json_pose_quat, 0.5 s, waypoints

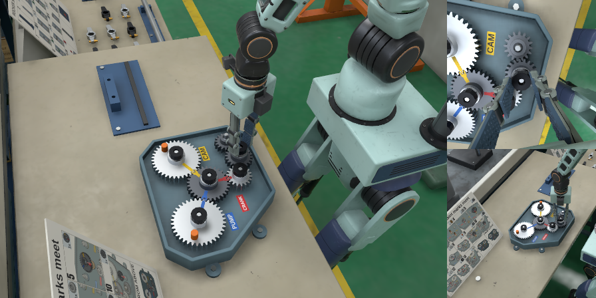R 299 -32 101, 0 0 -100, -91 -41 1, 32. Base. Camera 605 551 828, -27 -60 -75, -94 34 7
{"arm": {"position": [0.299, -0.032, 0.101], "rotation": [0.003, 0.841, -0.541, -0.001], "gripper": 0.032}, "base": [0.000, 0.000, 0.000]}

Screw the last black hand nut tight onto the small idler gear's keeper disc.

{"arm": {"gripper": 0.046}}
